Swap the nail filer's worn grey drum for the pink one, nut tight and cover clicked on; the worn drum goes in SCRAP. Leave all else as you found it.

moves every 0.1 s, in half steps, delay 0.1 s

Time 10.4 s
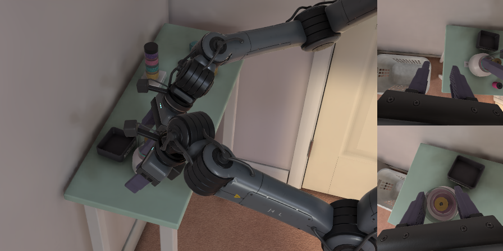C545 R475751483445583489481500598057e580706534 L475733439449584519538503592042e576721399

R498448501
R498452501
R500466500
R500484500
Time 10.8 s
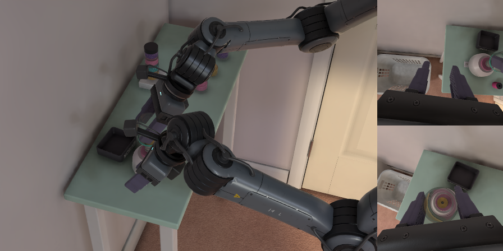C545 R475741483444582489481500598057e578705532 L475733439449584519538503592042e576721399

hold
hold
hold
R505500513 L501502508497502497500
R511500530 L503506520494506494500
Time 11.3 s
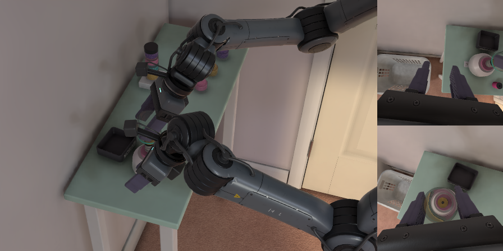C545 R475740483445583489481500598057e578705531 L475733439449584519538503592042e576721399

R517502555500502500500 L502508537488512491500
R522504575500506500500 L505512549485518488500
R525506591500510500500e539514539 L505516557484522484500
R529512596499516498500e545516537 L507516563483522481500
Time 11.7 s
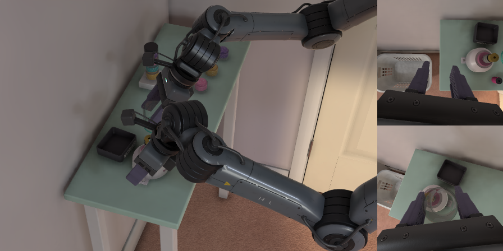C545 R479740494444582491483500599057e583706538 L476735446456589516547507588042e571718404

R529522596499522498500e546514541 L507516561483524481500
R527532590500524500500e547510543 L505516562483524483500
R521556567501520502500e546508541 L507516561485524482500
R513578542501512502500e539504533 L507514563487524481500
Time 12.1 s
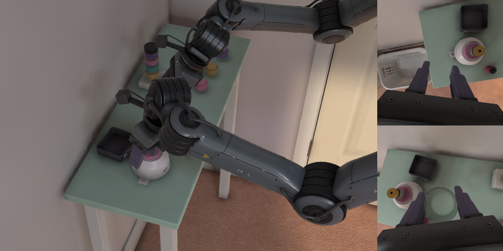C545 R485745515444583499498501600057e593710547 L477739460472596510563510577042e563710414

R505586521500506500500 L507514561487524481500e450434539
R502578506 L505512562489526481500e440418536
R499554498 L503512558491524480500e442408533
R500530500501500502523 L508514552492522482500e447402531
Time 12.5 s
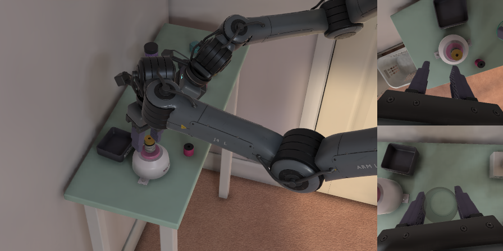C545 R487763521444583502504500600057e599710552 L478742474488599504578506562042e552696423

R500514500 L507510538495516485500
R499506498 L503506522497508491500
L503504509499504496500
hold
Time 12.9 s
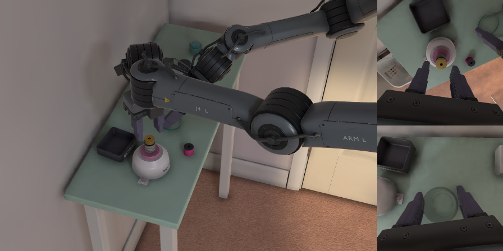C545 R487767521443582502504500600072e599710552 L479744483500600500585500552042e544678428

hold
R500500500
hold
hold
R506494500 L500508500
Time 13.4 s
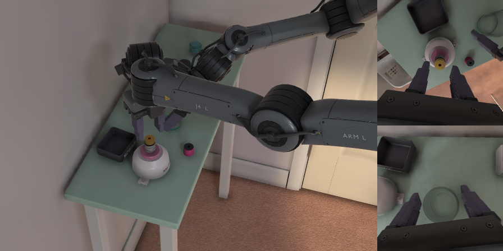C545 R487767521443582502504500600080e599710552 L479744483500600500586500551042e544678429

R513482500 L500516500e496490499
R523468498 L500526500e494486500
R530456500 L497530499e496490501
R533450503 L502526499
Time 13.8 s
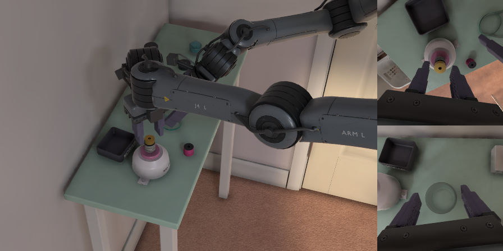C545 R491762520443582502504500600080e601711553 L479749483500600500586500551042e543676429

R530450507 L501516502500500500460
R516464509 L500510500500500500460
R504480511 L500504500500500500460
R500492506499500498500 L500502500500500500462
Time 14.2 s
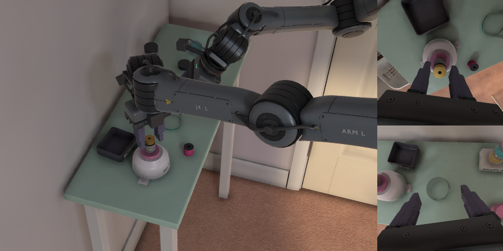C545 R496753522443582502504500600080e605711555 L479752483500600500586500552031e543676429

R499498503
hold
hold
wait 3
L500500500500452500500
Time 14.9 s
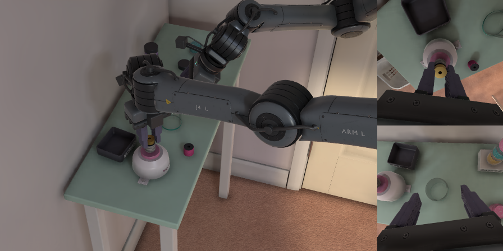C545 R495752523444583502504500600080e604711555 L479752483500600500586500552024e543676429

L500500500500402500500
L498500501500384500500e524548496
L498500501500384500500
L498500501501384502500
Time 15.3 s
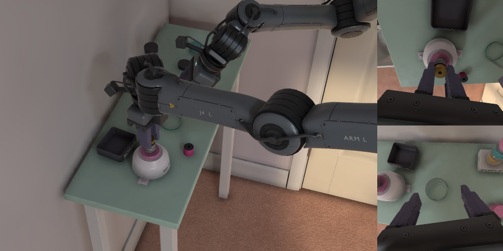C545 R496752523444583502504500600080e604711555 L479752483500600500542500591024e546682429

L498500501500384500500
L498500501500384500500
L500500500500384500500
L500500500500384500500
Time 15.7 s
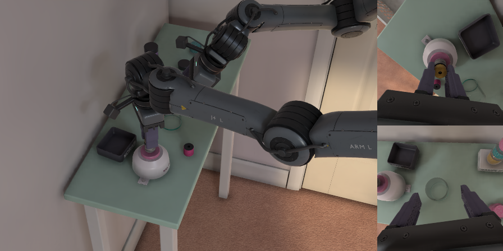C545 R496752523444583502504500600080e604711555 L479752483500600500456500590024e551689430

L500500500500386500500
L500500500500386500500
L500500500500386500500
L500500500500384500500e502478525
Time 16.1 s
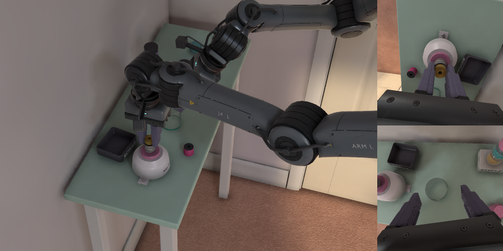C545 R496752523444583502504500600080e604711555 L479752483500600500402500521024e554691432

L500500500500384500500e501480521
L500500500500386500500e499490509
L500500500500386500500e498498501
L500500500500384500500e499500498
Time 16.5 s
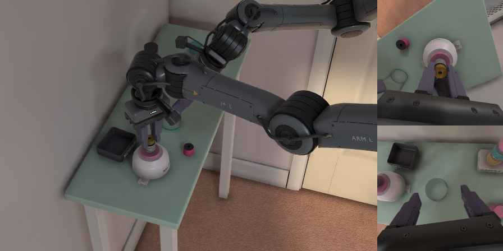C545 R495752523444583502504500600080e604711555 L479752483500600500422500437024e554687436

L500500500500384500500e500500500
L500500500500384500500e498500501
L500500500500384500500e500500500
L500500500502386499500e500500500
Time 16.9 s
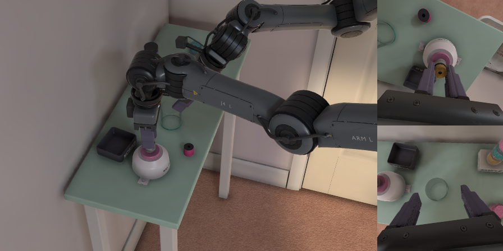C545 R496752523444583502504500600080e604711555 L479752483500600500500500400024e554687436

L500500500502386499500e500500500
L500500500500384500500e500502500
L500500500500382500500e500502500
L500500500500384500500e500500500
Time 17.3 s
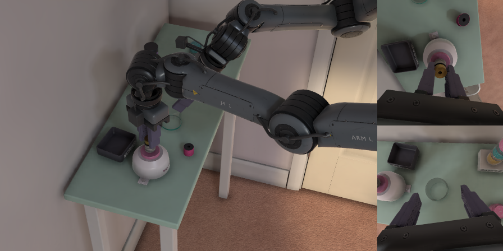C545 R496752523444583502504500600080e604711555 L479752483500600500578500437024e554687436

L500500500500384500500e499500498
L500500500500384500500e500500500
L500500500500384500510e501498502
L500500500500384500508e500500500
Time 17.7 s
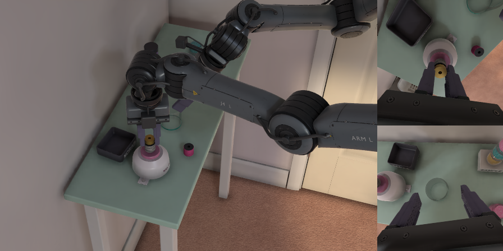C545 R496752523444583502504500600080e604711555 L479752483500600500598500521024e554687436

L500500500500392500500e500500500
L500500500500434500500
L500500500500478500500
hold
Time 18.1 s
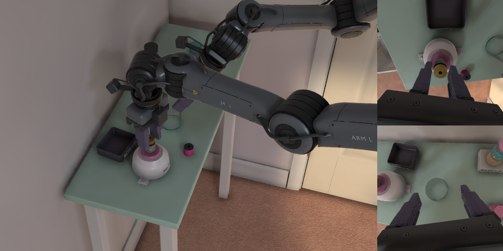C545 R496752523444583502504500600080e604711555 L479752483500600500559500581034e554687436

hold
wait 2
L498498501500550500500
L498500501500598500500
L500502500500612500500
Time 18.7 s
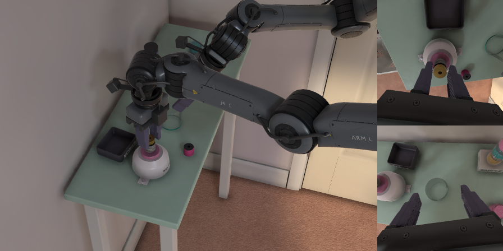C545 R496752523444583502504500600080e604711555 L479752483500600500570500572032e554688435

L503500501500614500500
L500498500502614499500
L499500498502614499500
L500500500500612500500e485490486
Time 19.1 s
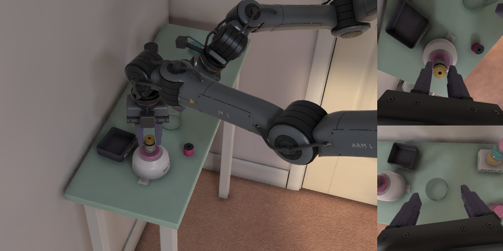C545 R496752523444583502504500600080e604711555 L479752483500600500600500492032e553691432

L500502500500612500500
L498498501502614499500
L500500500499614498500
L500500500500614500500
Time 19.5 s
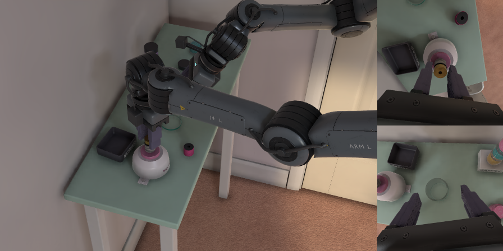C545 R495752523444583502504500600080e604711555 L479752483500600500557500418032e550688429

L500500500500614500500e472456499
L502500499500614500500
L500498500499612498500
L500500500499612498500
